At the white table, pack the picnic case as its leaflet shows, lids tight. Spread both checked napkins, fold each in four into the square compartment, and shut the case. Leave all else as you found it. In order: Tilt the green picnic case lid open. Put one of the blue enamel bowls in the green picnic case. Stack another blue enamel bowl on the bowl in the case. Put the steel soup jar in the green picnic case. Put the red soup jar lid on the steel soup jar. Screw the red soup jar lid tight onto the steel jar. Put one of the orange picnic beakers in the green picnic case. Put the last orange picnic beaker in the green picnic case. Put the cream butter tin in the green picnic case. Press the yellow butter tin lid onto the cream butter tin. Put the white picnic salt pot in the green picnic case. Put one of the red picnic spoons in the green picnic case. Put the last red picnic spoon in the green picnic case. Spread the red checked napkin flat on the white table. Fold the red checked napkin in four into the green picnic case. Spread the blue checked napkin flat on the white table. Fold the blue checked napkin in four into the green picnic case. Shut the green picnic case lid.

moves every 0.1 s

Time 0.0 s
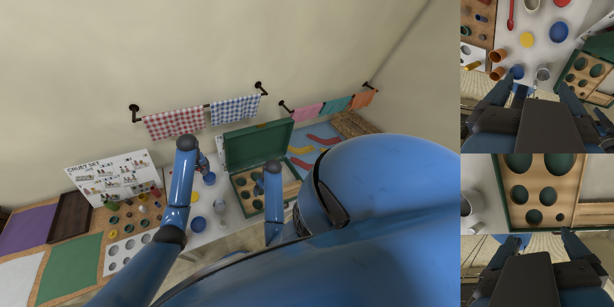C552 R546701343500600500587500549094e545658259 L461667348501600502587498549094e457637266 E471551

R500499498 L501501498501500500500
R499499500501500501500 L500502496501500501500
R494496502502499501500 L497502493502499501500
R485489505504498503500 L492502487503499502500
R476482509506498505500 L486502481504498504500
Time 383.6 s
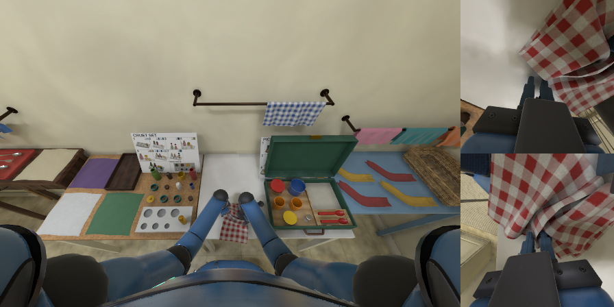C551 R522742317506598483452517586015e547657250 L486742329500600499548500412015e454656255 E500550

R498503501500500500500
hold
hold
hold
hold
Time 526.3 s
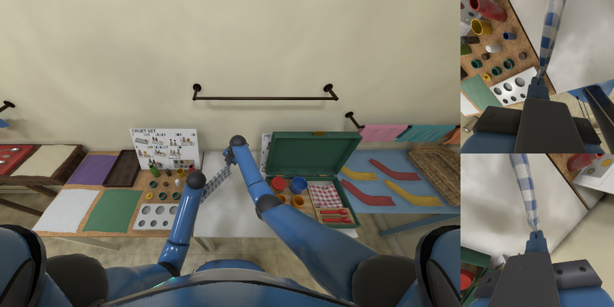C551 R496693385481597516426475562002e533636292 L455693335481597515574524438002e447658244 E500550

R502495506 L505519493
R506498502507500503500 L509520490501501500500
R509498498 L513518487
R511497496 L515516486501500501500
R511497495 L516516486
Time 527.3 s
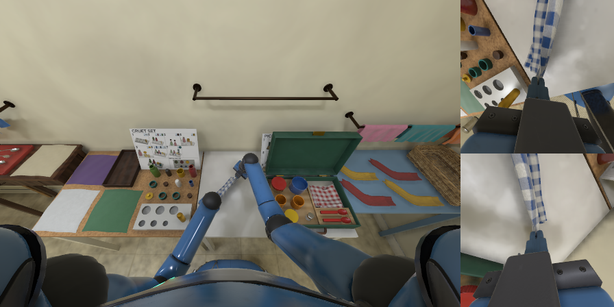C551 R510710373477596519426471561002e543648277 L468710323478596519573529438002e444658234 E500550

R514507489503500502500 L516514485501500501500
R514508489503500502500 L516514485501500502500
R514509488503500502500 L516514486502500502500
R515511487503500502500 L516514486502500502500
R515512486503500502500 L516514485502500502500
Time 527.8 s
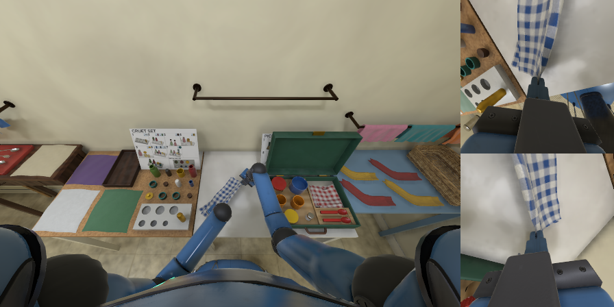C551 R518717366475594521427467560002e547652267 L476717317475594521572533439002e443658233 E500550

R515513486502500502500 L516514485502500502500
R515514486502500502500 L516514485501500502500
R514515486502500502500 L516515486501500502500
R514516486502500502500 L515515486502500502500
R514516487502500502500 L514516486502500502500
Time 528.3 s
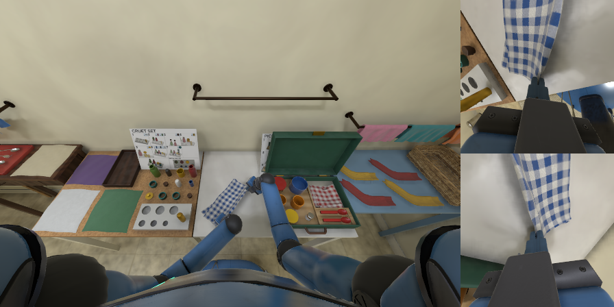C551 R527725359471592525429461559002e551655259 L485725309470592525570539440002e444658235 E500550

R512516488502500502500 L513516487
R510513490502500502500 L511514490501500501500
R508511491 L509511492501500501500
R505508494501500501500 L506508493501500501500
R502505496 L503505495
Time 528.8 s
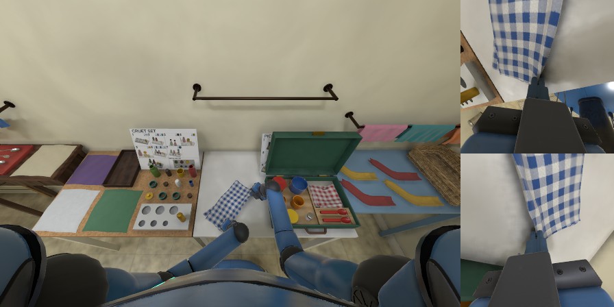C551 R532732355468590528430457558002e552656254 L490732305468591527569542441002e446658237 E500550

R501502497 L502503497
hold
hold
hold
R500501498
hold
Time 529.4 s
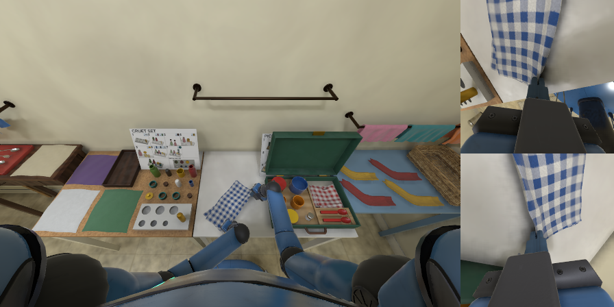C551 R533732354468590528430457558002e552656254 L491733304468591527569542441002e446658237 E500550

R500500498 L501500497
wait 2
L501501498
hold
R500501498500500500522 L501501498500500500522
R500500498 L501500498
hold
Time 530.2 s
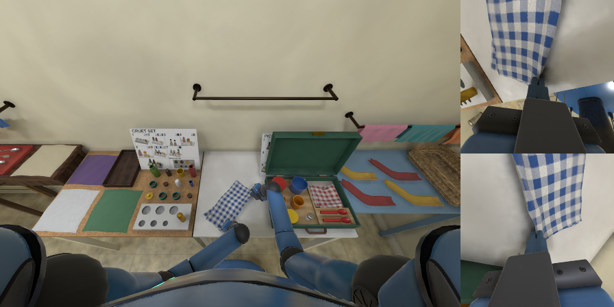C551 R533732354468590528430457558008e552656254 L491733304468591527569542441002e446658237 E500550

R500499498 L501499497
R501498497 L501498497
R501496497499500499500 L502497497499500499500
R502495497498500497500 L503495496498500497500
R502491497497500497500 L503491496497500497500
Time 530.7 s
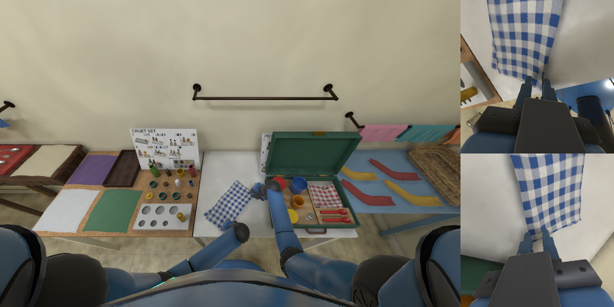C551 R533730354470592526430460558024e552656254 L492731304470592526570539441024e446658237 E500550

R502487496497500497500 L503488496497500497500
R501484497497500496500 L502485496497500496500
R500483497496501495500 L500483498496501495500
R499483497496505495500 L494483506496505496500
R499485495496509496503 L487485513496509497503
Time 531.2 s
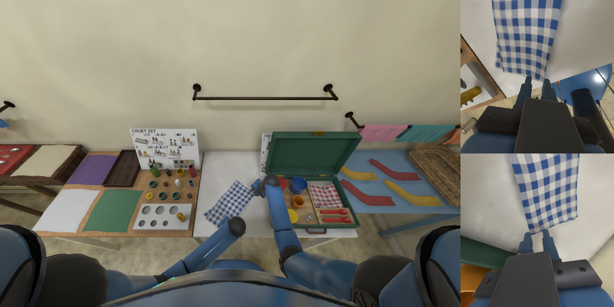C551 R534721353478595521429470563024e552656254 L491722305478596520571529436024e443658235 E500550

R498488492496512497500 L486488517496512497500
R497491490496515497507 L489491519497515497507
R497495488496516497500 L491494520497516498500
R497497487496516498505 L492496520497516499512
R497497486497516499500 L494497520497516499500
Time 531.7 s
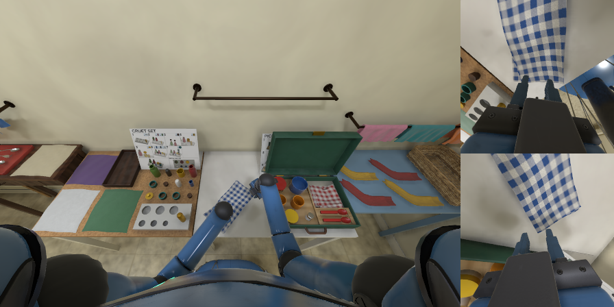C551 R533716348489598518448479583036e551657251 L485717316489598517551521417036e444658235 E500550

R497498484497516499505 L494498520497516499505
R496499484497515499500 L495498519497516499500
R495499484497516499505 L496499518498516499505
R495500484496516499500 L497499517498516499500
R495500485496516499504 L498500516497516499504
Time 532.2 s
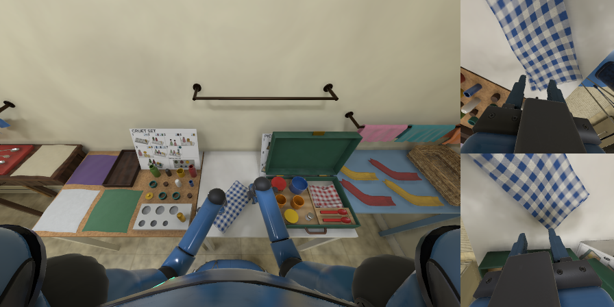C551 R531715340496599514476485596046e550657247 L482715328496599514524514404046e448658241 E500550

R494500487497516499500 L499500515497516499500
R494501488497516499500 L500500514497516499500
R492501490497516500500 L501501513498517500500
R491502491498516501500 L502501512498517500500
R490502491498516501500 L503502511498516500500
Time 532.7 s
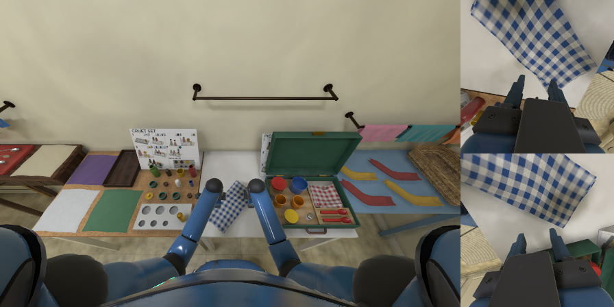C551 R527715335500600510507490599050e550657245 L482715336501600508492508401050e451657250 E500550

R489503491498516501500 L504502510498516501500
R488503492498516501500 L505503510498516501500
R487504492498516502500 L505503510498516500500
R486504493498516502500 L506504509498516500500
R485505494498516501500 L508504508498516501500
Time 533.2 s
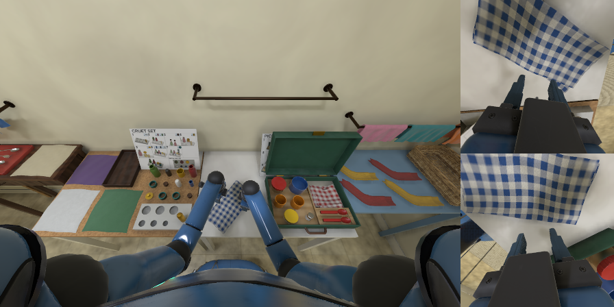C551 R521716331500600506535494594050e549657246 L484716342502600504464504407050e454655259 E500550

R484505494498516501500 L509504507498516501500
R485505494498515501500 L509505506498515500500
R487505496498513501500 L508505504498513500500
R489504497498510501500 L507503502499510500500
R492503497499506501500 L505502501500507500500
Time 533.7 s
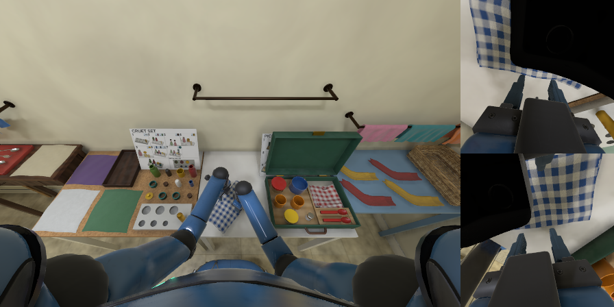C551 R513718330500600502560498580050e547657249 L488719347502600499440500420050e457652266 E500550

R495502497500504501500 L503501500500504500500
L502501499500502500500
R499501498 L501500498
hold
hold
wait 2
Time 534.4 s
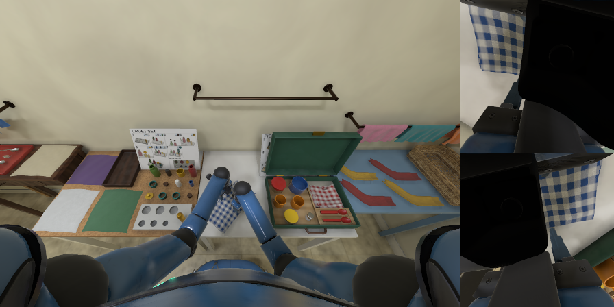C551 R511719329499600501564499577050e546657249 L489719347502600499435500424050e458651267 E500550

L500500499
R500501498 L500500500
hold
L500499499
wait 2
R500503498 L500502498
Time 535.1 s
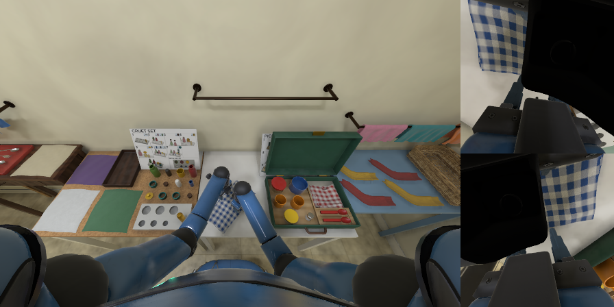C551 R511719329499600501564499577050e546657249 L489719347502600499435500424050e458651268 E500550

R500510498e491504523 L500509498e507497526
R499518498e491513523 L500517498e507505526
R499521499e491516523 L500522498e508509527
R500521499e491515523 L500521499e508508527
R500518498e492515522 L500517499500500500500e507507526
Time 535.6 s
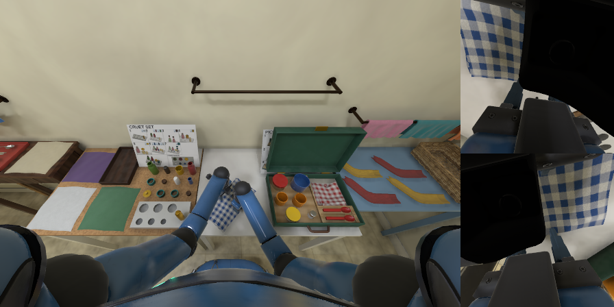C551 R511720329499600501564499577050e546656250 L489720348502600499435500424050e458650268 E500550

R500509498e492507522 L500509498e507500525
hold
R499501498
hold
hold
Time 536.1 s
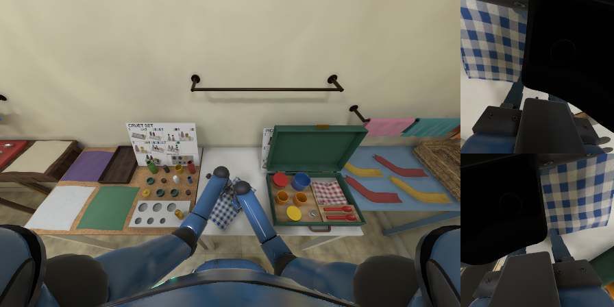C551 R511719330499600501564499577050e546657250 L489719348502600499435500424050e458651268 E500550

R500503499500499500500 L501503498500499500500
R501505499500498500500 L501505497500498500500
R501508500500498500500 L502507496500497500500
R501509500500497501500 L502508496500496500500
R501507500 L501506497500497500500
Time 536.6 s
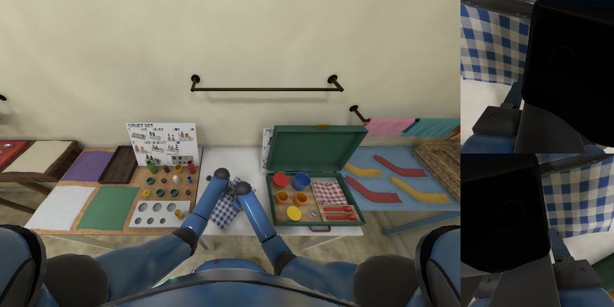C551 R512722330498600501561500579050e546657250 L490722347502600498439500421050e458651268 E500550

R501505499500498500500 L501504497500498500500
hold
hold
hold
R499502498 L500500499
R499503498
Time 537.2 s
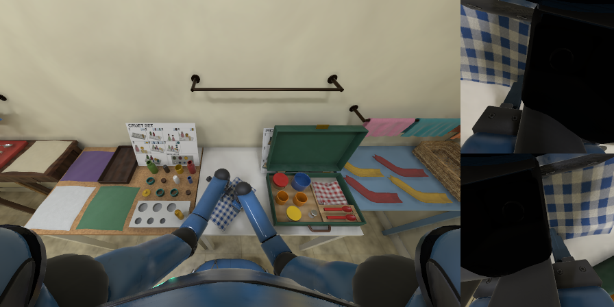C551 R512723330498600501559500580050e546657251 L490723347502600498441499420050e458651268 E500550

R500503499 L501501499
R500504499 L501502499
R500504498
R499504498 L500501499
R500505498
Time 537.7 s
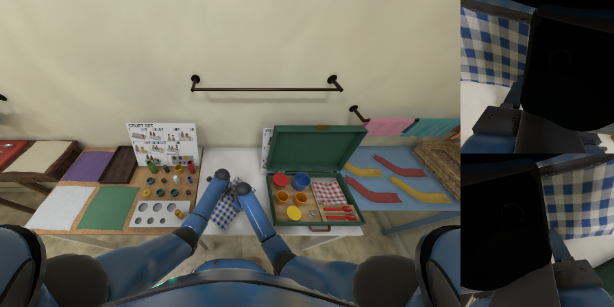C551 R512724331498600501559500580050e546657252 L490724347502600498441500420050e458651269 E500550

hold
R500504498500500500495 L501501500500500499495
R500505498 L501501500
L501500500
hold
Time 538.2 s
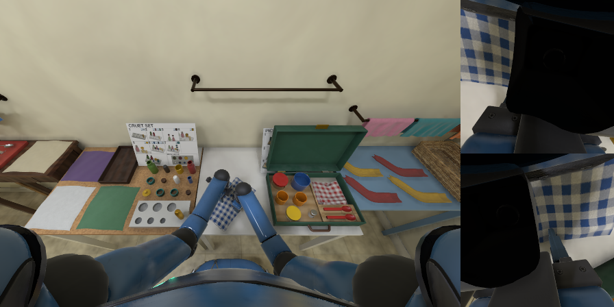C551 R512724331498600502559500580045e546657252 L489724347502600498441500420046e458651269 E500550

L501499503
L502497504
R500506499500500500496 L503496506500500499494
L503495508
L503493508
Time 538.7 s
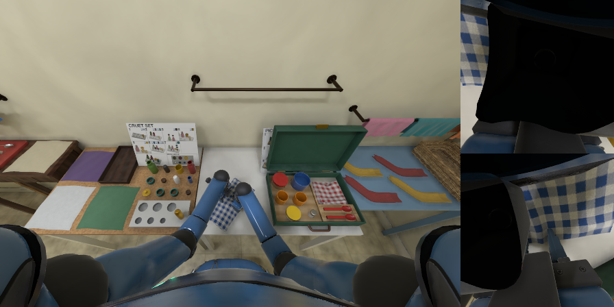C551 R512724331498600502559500580041e546657252 L489724345502600497440499420041e457652268 E500550

R500505499 L503492508
R500505499500500499494 L503492508501500500495
L502494505501500500500
R501500498500500500500 L500500498500500500500
hold
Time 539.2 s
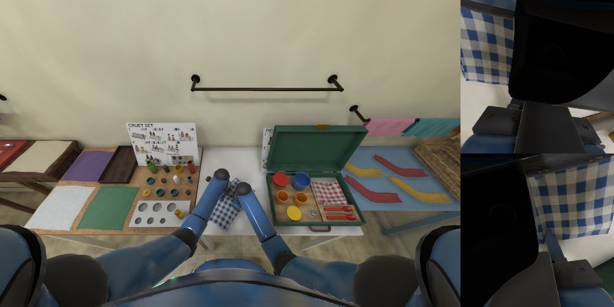C551 R512724331498600501559500580035e546657251 L489722346502600498440500420036e458652268 E500550

R500500499
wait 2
R499501498
hold
R500502498
R500503499
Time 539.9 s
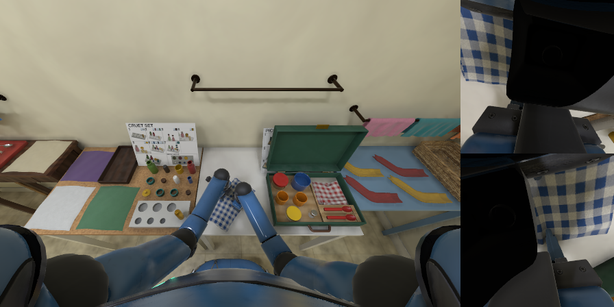C551 R512724331498600501560500580035e546657251 L489722346502600498441499420036e458652268 E500550

R500503499
R500504498 L500501498
hold
R500504498500500500495
hold
hold
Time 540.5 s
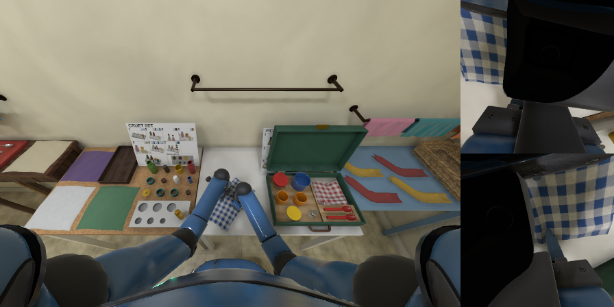C551 R512724331498600501559500580035e546657251 L489723346502600498441499420036e458652268 E500550

hold
hold
hold
R500504498500500500495
hold
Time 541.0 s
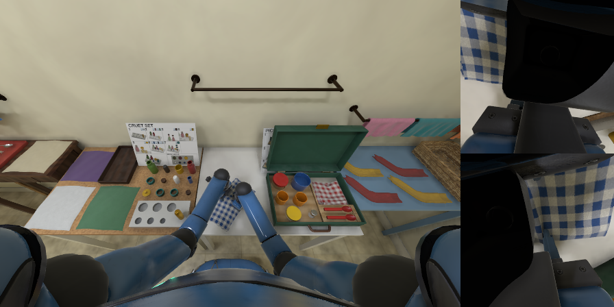C551 R512724331498600501560500580026e546657251 L489723346502600498441499420036e458652268 E500550

R500504498500500500495
hold
R500505498500500500496
R500504498
R500504498500500500495
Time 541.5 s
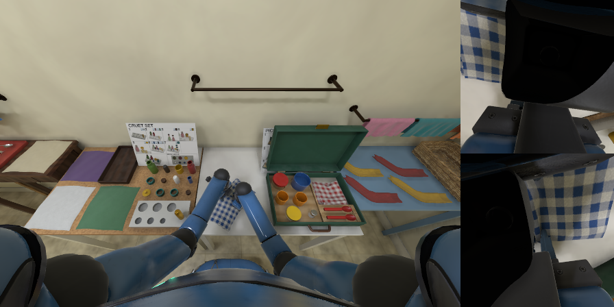C551 R512724331498600501560500580013e546657251 L489723346502600498441499420036e458652268 E500550

hold
R500504498500500500493
R500504498500500500493
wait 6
L500500499500500500512
hold
hold
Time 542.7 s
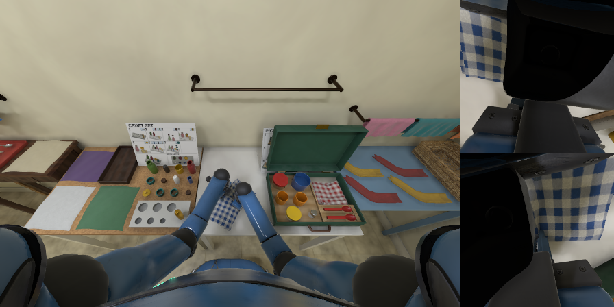C551 R512724331498600502560500580008e546657251 L489722346502600498441499420036e458652268 E500550

hold
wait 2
L500501498
hold
L500502498
L500504498
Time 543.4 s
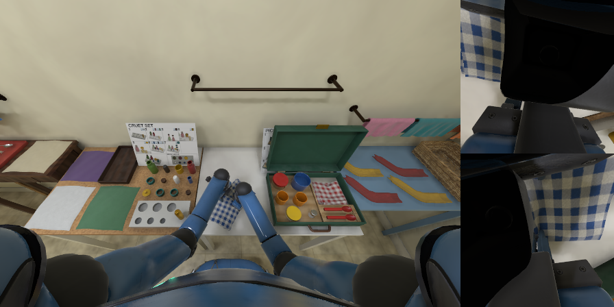C551 R512724331498600502560500580008e546657251 L489723346502600498441499420048e458652268 E500550

L500504498
L501502499
hold
hold
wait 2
L500502498
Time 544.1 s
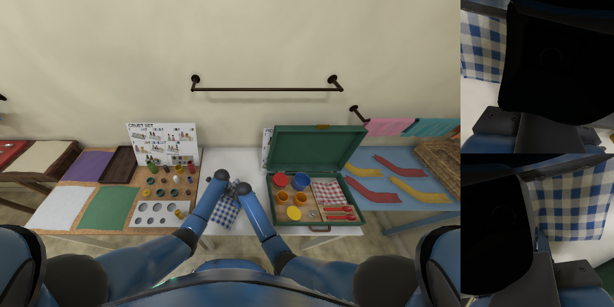C551 R512724331498600502560500580008e546657251 L489724346502600498441499420048e458651268 E500550

hold
L500502499
hold
L500502499
hold
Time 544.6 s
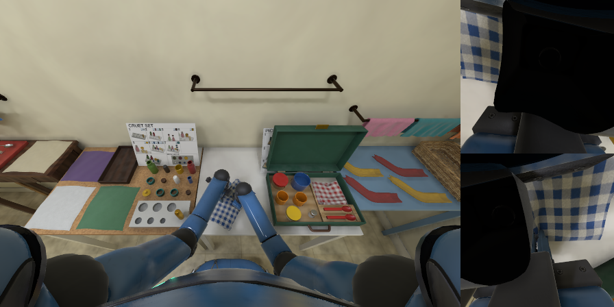C551 R512724332498600502560500580008e546657252 L489724346502600498441499420048e458652268 E500550

L501501500500500500495
hold
L501499502
hold
L502497505
